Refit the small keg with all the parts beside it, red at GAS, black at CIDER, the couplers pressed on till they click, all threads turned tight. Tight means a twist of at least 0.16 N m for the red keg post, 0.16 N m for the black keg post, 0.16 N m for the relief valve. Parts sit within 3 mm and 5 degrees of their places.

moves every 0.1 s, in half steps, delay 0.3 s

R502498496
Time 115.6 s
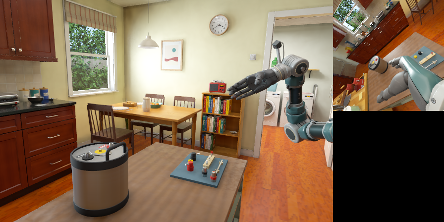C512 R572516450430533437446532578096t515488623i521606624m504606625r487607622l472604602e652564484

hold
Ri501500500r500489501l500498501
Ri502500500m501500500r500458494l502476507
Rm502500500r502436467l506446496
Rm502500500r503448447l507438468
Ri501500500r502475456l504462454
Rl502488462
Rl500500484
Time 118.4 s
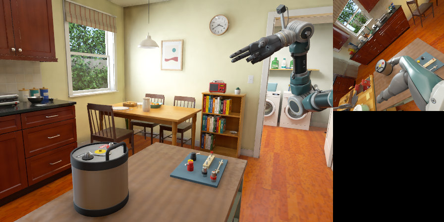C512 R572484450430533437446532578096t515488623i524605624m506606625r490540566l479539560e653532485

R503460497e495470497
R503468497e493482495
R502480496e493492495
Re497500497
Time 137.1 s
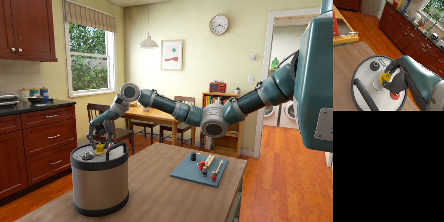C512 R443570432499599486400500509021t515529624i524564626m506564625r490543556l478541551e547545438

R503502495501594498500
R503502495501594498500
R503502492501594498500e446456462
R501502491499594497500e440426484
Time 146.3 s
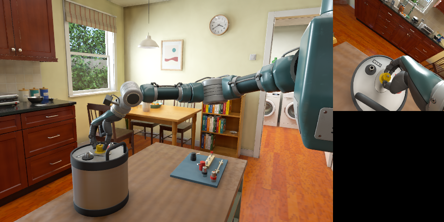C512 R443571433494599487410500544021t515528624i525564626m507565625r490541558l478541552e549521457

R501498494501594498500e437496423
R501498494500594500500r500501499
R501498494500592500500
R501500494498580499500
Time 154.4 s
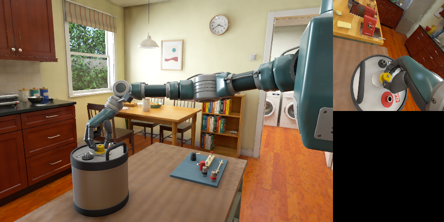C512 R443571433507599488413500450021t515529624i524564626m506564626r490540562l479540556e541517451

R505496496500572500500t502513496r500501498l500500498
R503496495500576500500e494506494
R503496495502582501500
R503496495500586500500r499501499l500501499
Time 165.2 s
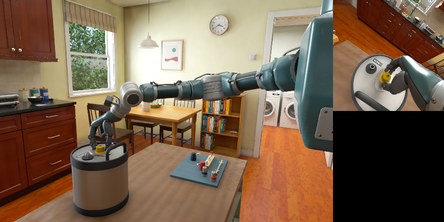C512 R444571433498599487403501526030t515524625i525569626m507568625r490541557l478541552e548517458

R499500497502428501500r500499503
R499500494501432503500r500500502l500500502
R500500496499442502500t500504500i500498500m500497500r500500502l500501502
R503498495500468500500t500506500i500496500m500495500l500501502
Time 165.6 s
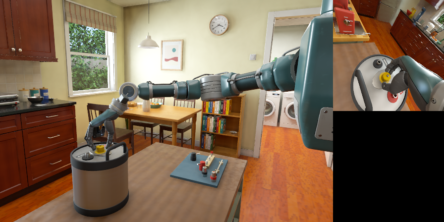C512 R443571433505599487404501472031t515524625i524570625m507569625r490541564l479538557e546518455

Rt500506500
Rt500501500i500496500m500495500
Ri500496500m499500500
Rt501505499i500499500m499498499
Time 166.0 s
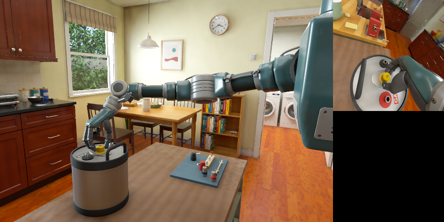C512 R443571433509599489422500437026t515526625i523568625m507567625r490540566l479539559e537518445

Rt501511497i500497499m500495498r500500498l500500498
Rt502515496i499496498m500494497r500500497l501500497
Rt501511497i499496499m500495498
Ri499495499m500494498r500500497l501501497
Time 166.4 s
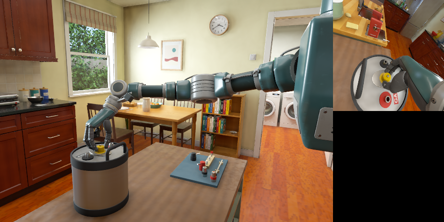C512 R443571433509599489423500437024t514527625i524566626m506566625r490540566l479539560e537518445

R504498498r500500497
Rl500500498
Rr500500497l500500498
hold
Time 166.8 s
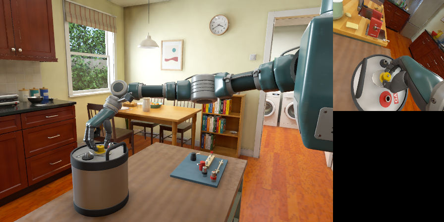C512 R443571433509599489422500437021t515530624i524566625m506566625r490540563l479539556e537518445

Rr500501497l500501498
R502498497502516501500
R502498497500542500500
R504496498500560500500r499501498l500501499e545498549
R504496498500568500500
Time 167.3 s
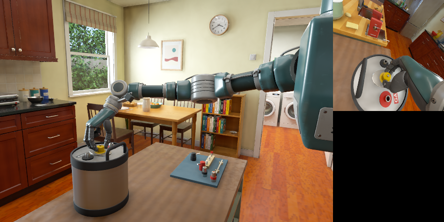C512 R443571433509599489422500437021t515530624i524566625m507566625r490540559l479540553e537518446

R505496496500572500500t501512497i499494498m499493498l500501499
R503496495500574500500t501513497r500501499e522514514
R503496495500576500500t502514496i499493498m499492497e512538496
R504496498500582500500m500492497r500501499
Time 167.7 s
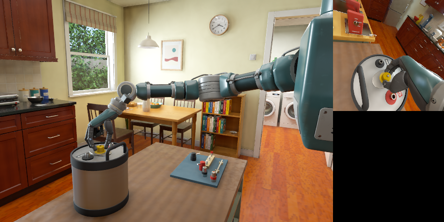C512 R443571433504599487404501472021t514529624i524566625m507566625r490542557l478541552e546518455

R502498497500588500500
R502498497500592500500
R502496497500594500500
R500498496500592500500
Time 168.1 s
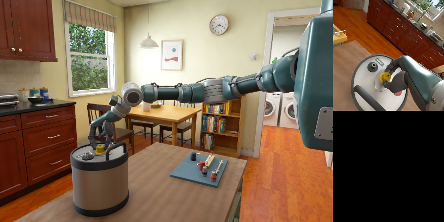C512 R444571433497599487404500529021t514530624i524566625m506565625r490543556l478542551e549522457

R502498497500580500500t501512496i499494498m500493497
R502496497500558500500t501508498i499497499m500496498e460496454
R502498497501528498500t502501500i499500500m500499500
R503496499501496498500t503499500i500502500m499500500
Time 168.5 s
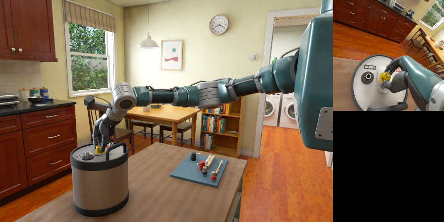C512 R444571432488599492444500583021t514529624i524565625m506565625r490543556l478542551e541524448

R503496499500466500500t503499500i500503500m500501500
R503498499500440500500t502498500i500503500m500502500
R500500500500420500500t501498500i500503500m500503500e544492554
R498500499500408500500t501495500i500503500m500504500r500499502l500499502
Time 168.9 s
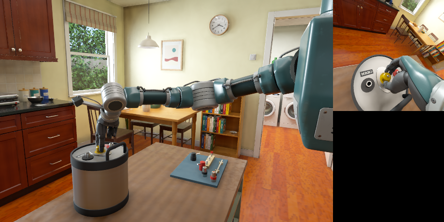C512 R443571432487599495465500594023t512528624i524566625m507566626r490543556l478542551e537524443

R499498497499406502500t501496500r500499504l501498503
R499498497499410502500r500497505l501498506
R499498497501422503500r500499506l500499504
R498498499501440503500r500500504
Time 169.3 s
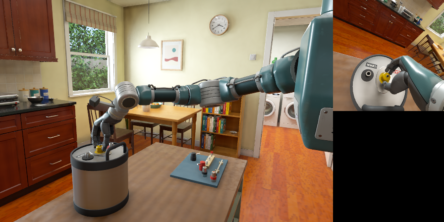C512 R444571433493599490421500561029t514525624i524569625m506569626r490543556l478542551e546523453

R499498497499468502500r500500504l500500502
Rr500500502
Rr500500502l501500502
Rr500500501
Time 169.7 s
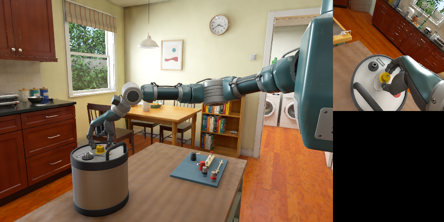C512 R444571433499599487400500508033t515522624i524571625m507571626r490541563l478540557e549522457

hold
Rl500500501
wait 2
R502502497i500501500m500499499
R502504497t500505499i500499500m500497499l501500499
Rt500502500m500497500l501500500
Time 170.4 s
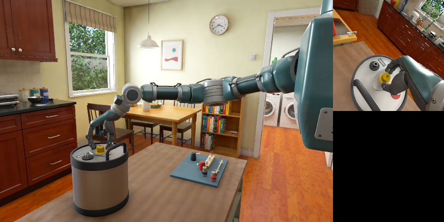C512 R443571433499599486400500504033t515522624i524571625m507571626r490540566l478539559e549522457

Rt500504500i500496500m500496500
Rt500503500m500496500
R502498497500502500500t500503500i500496500m500495500
Rt500503500i500496500m500501500
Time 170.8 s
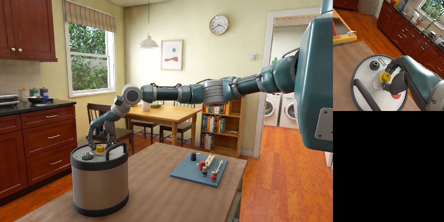C512 R444572433499599486400500504029t515525624i524570625m507569625r490540566l479539559e549522457

Rt500500501m500501500
Rt500502500i499500500m500497499
Rt501507498i499498499m500494499r500500498l500500498
Rt501510497i499496499m499493498r500500497
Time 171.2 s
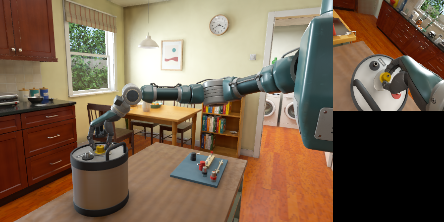C512 R443571433499599486400500505024t515527624i524566625m507566625r490540566l479539559e550522457

R501500498500504500500t501515495i499492498m499491497l500500497
R502498497500510500500t501517494i499491497m499491496r500500497
R502498497500516500500t501518494i499490497m500490496r500500497l501501498e497492501
R501498498501520498500t502518495l501501498
R501498498503520499500r500500497l500501498
R502498497502520501500t504521494m499488496l500500498
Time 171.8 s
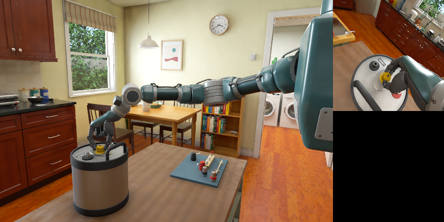C512 R444571433499599486400500508021t515529624i523565625m506565625r490540563l479540557e550522457

R502498497500522500500t505524492i498490497m499487495r500501497l500500498
R501498498500520500500t506526490i498488496m499485494l500501498
R501498498500516500500r500501498l500501498
R501498498500510500500t507526491r500501498
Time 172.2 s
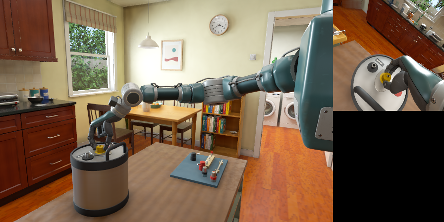C512 R443571432497599487403500523020t513529624i524564625m506565625r490540559l479541554e549521457

R501498498500508500500
R501498498500508500500
R501500498500508500500t509526490r499502499
R501498498500508500500
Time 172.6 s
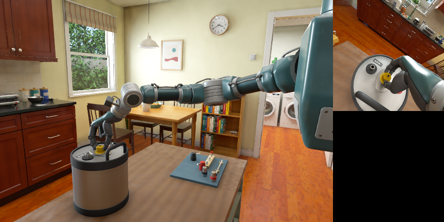C512 R443571432495599487406500534019t512530624i524564625m506564625r490541557l478541552e549522456

R501498498500508500500
R502498497500508500500
R502498497502508501500
R501498498502508501500
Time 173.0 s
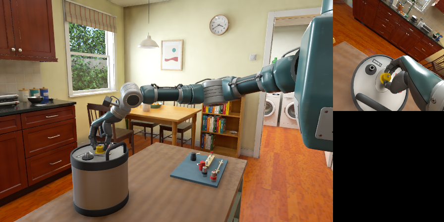C512 R443571432495599487408500539019t512530624i524564625m506565625r490543556l478541551e548522456

R501498498500508500500t510526490m499485493
R501498498500508500500
R500500496500514500500
R500498496500518500500
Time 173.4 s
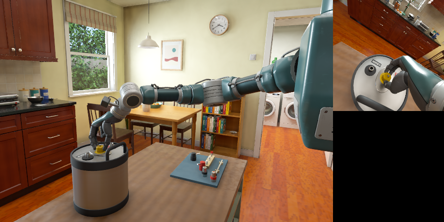C512 R444571432494599488410500544019t512530624i524564625m506565625r490543556l478541551e548522455

R501498498500496500500
Rt511525490i497488496
hold
hold
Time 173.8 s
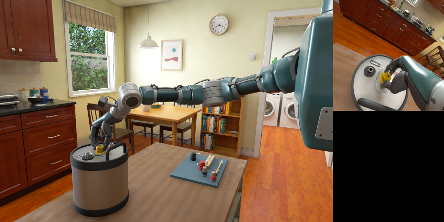C512 R444571432493599488414500552019t512530623i524564625m505564625r490543556l478541551e547523454

hold
R500498496500510500500
R499498494500516500500
R499498494502512501500
Rt512526491
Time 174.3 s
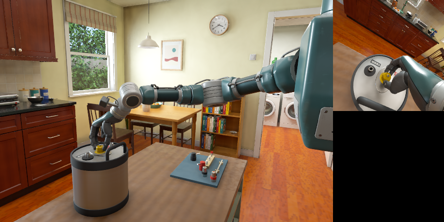C512 R444571432494599488412500547019t513530623i524564625m505564625r490543556l478541551e548523455

hold
hold
Rt507514496i499494498m500493497
R500498496500500500500t500500499i500500501m500499500
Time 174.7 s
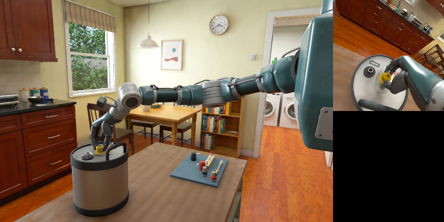C512 R443571432493599489415499553019t512530623i524564625m505564625r490543556l478541551e547523454

Rt500499500i500501500m500501500
R500498496499500502500t501499500i500502500m500501500
Rt501499500i500502499m500502499
Rt501498500i500503500m500503500
Rt502493500i500506500m500507500r500498504l500499502
Rt503494501l501497503
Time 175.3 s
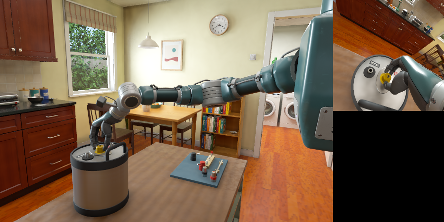C512 R443571432492599489415500553023t511527624i524565625m505566625r490543556l478541551e547523454

R501500498m501504500r500498507l501498505
R501492498i500502500r500500504
R501476498r500500504
R502456497l500500502
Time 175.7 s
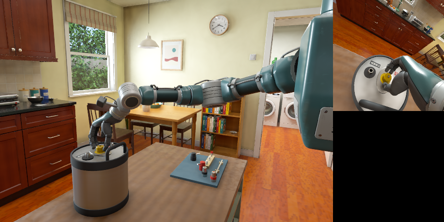C512 R443571432492599488415499553034t513522624i524571625m505572625r490541559l478540553e547523454

R502440497r500500502
R502434497r500500502l500500502e491464506
R502440497
R502456497
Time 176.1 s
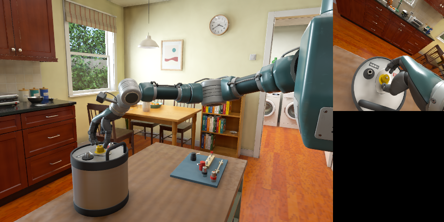C512 R443567432492599488415499553037t514520624i524572625m506573625r490541563l479539557e547521455

Rr500499501l501500501
R500496496
hold
hold
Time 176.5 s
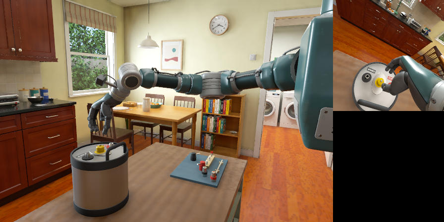C512 R443554432492599489415499553037t514520624i524573625m506573625r490541565l478539559e546515456

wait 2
Rt501497501i499505502m500496498
Rt500487502i496516503m499483488
Rt500476500i495526500m499472467
Rt500473498i494526497m500477458
Rt500479497i494517496m501489464
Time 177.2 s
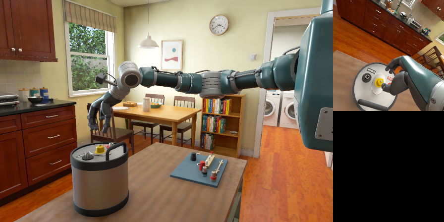C512 R443554432492599488415499553038t515520625i524574625m506572625r490540566l479539560e546515456

Rm501498481
hold
Rm500500498
Rm500500499
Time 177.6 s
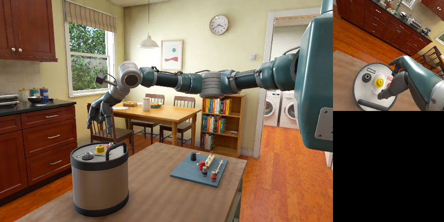C512 R443554432492599488415499553067t515492624i517604625m506544582r490540566l479539560e546515456

Rt501500500i500503499
Re499512494
Re497534486
Re497550479
R501500498e495554474
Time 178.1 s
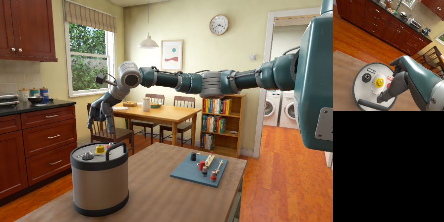C512 R443554432492599489415499553071t515488623i515604624m506544574r490540566l479539560e546515456

Re495552471
Re494550468
Re493548462
Re492546460
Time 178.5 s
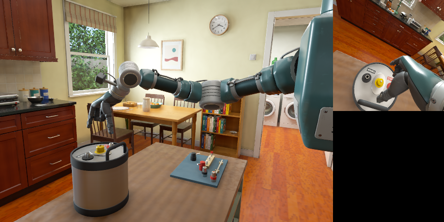C512 R443554432492599488415500553072t515488623i515606624m506544574r490540566l479539560e545524452

R501500498e491542457
R506496499t500510502i500495502e494530468
R512484500t500516502i500489502e497510489
R530482509500498500500t500516501i500489501
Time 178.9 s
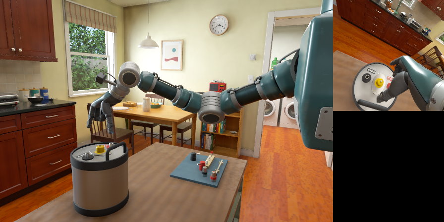C512 R443554432492599488415500552072t515488623i515606624m506544574r490540566l479539560e544535445

R556492520t500511500i500488500
R584508531497498501500t500509499i500490499
R603522538496498502500t500512500i500488500
R612530539496496502500t500513500i500487500
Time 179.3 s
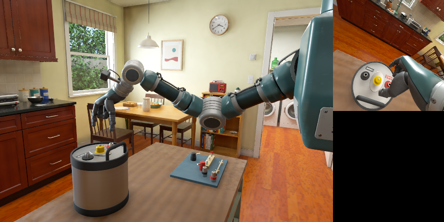C512 R448551434492599488414500552050t516504625i515594626m506544574r490540566l479539560e545539442

R612534539496496502500t500511500i500487500
R609538540494496501500t500509500i500488500
R609540540494496501500t500499500i500498500
R609542540493496503500t500509498i501490498m500500498r500500498l500500499
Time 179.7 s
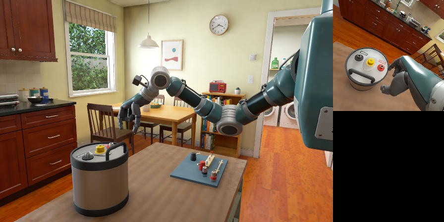C512 R470556443490598485414499550029t515517625i515579625m506544574r490540566l479539560e564548452

R609544540493494503500t500501500i500496500m501500500r500501500l499500500
R609546540493494503500t500503500m500500501r500500501l500500501
R608546539493496503500t500504500i500497500m500500501r500500501l501500500
R608548539494496501500t501517496i502485496m500500497r500500497l501501498
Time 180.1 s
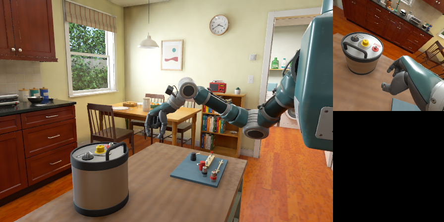C512 R494566452489597480412499548017t515524624i516569625m506544573r490540565l479539559e593553458

R606550538494496501500t500502500i500498500m499500500r500500499l500500499
R605552539494496501500t499496501i499505501m500500501l500500501
R605554539494496501500t499491502r500500502
R604558537494496501500l500500501e592468463
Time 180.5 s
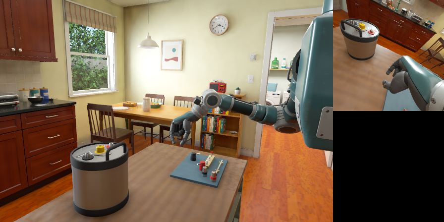C512 R518576461487596476410500545003t516533623i517559623m507544573r490540565l479539558e624547460

R603562536496496502500e575494448
R601566535497498501500e561506444
R598570532497498501500
R583570526
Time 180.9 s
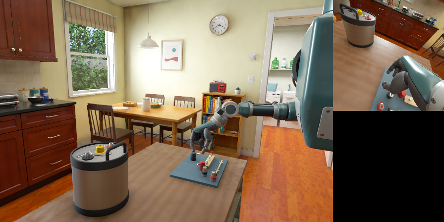C512 R540588470486595471409500542015t515526624i515568625m506544574r490540566l479539560e647537455

R558568517
R531560507
R510550499
R499534494
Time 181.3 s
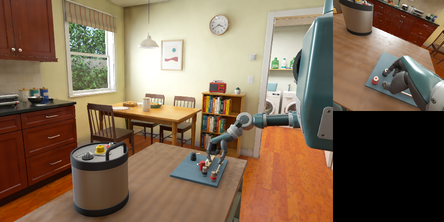C512 R560603476485594469409499541015t515526624i515568625m506544574r490540566l478539560e657539443

R499516494
hold
hold
hold
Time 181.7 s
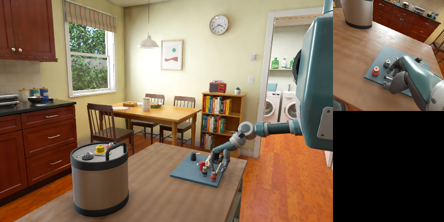C512 R562612477486594469409499541015t515526624i515568625m506544575r490540566l478539560e657543440

hold
hold
hold
R497500498
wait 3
Re495514490
